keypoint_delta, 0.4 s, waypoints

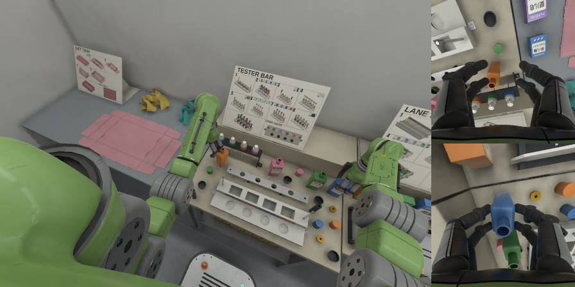R 561 747 342, 0 100 0, -52 0 -85, 35, tips 18 -26 146, 18 25 146, -18 25 146, -18 -26 146. L -32 667 479, -1 100 0, -75 0 66, 53, tips 18 35 146, 18 -35 147, -18 -35 147, -18 35 147. Base. Camera 843, 0 80 60, 100 0 0

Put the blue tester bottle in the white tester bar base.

R501500500490499486506500515t500536482i500452472m500452472r500548473 L565519526508499502495499501t500500500i500500500m500500500r500500500 B500500500
